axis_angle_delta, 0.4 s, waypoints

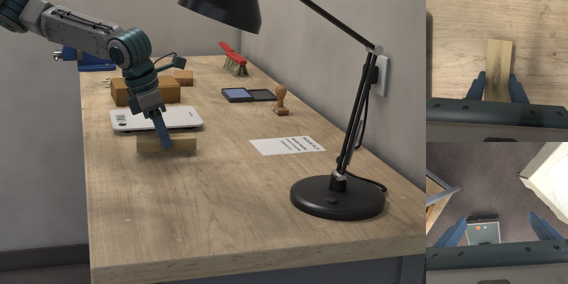R 724 -239 205, 0 0 -100, 0 -100 0, 110. L 450 593 34, 23 23 -94, 70 -71 0, 39. Camera 1202 -398 459, -51 80 -33, 84 54 1

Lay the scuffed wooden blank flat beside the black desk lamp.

right position: 0.0 0.0 0.0; rotation: 0.88 -0.22 -0.42 0.1
left position: 0.3 -0.3 1.9; rotation: 0.71 -0.67 -0.19 0.9; gripper: 0.0
